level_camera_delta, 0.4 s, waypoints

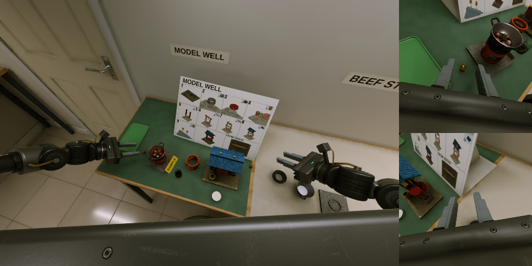R 327 569 268, -47 60 65, 81 0 58, 31. L -295 648 348, 74 56 37, 45 0 -89, 41. Base. Camera 709, 0 83 56, 100 0 0

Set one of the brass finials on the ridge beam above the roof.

R500500500 L521543510500500501500 B500500500
